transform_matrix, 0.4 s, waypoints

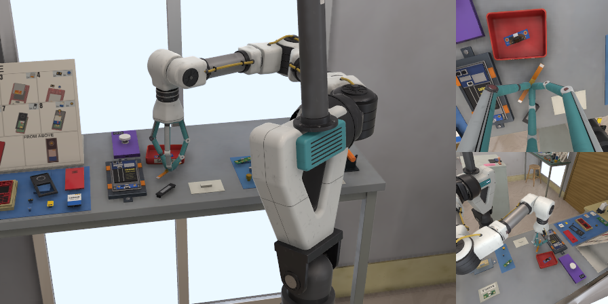R 526 -58 30, 0 0 -100, -98 -20 0, 1, tips 0 -10 199, 5 3 199, -4 3 199. Base. Camera -672 978 901, 61 -64 -46, -72 -69 0
matrix: 0.202 -0.979 0.003 0.526 -0.979 -0.202 -0.003 -0.058 0.003 -0.003 -1.000 0.030; gripper: 0.001; thumb: 0.000 -0.010 0.199; index: 0.005 0.003 0.199; middle: -0.004 0.003 0.199
base: 0.000 0.000 0.000

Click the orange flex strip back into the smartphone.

matrix: 0.478 -0.878 0.001 0.546 -0.878 -0.478 0.002 -0.024 -0.001 -0.002 -1.000 0.062; thumb: 0.000 0.000 0.196; index: -0.008 -0.005 0.193; middle: 0.009 -0.005 0.193
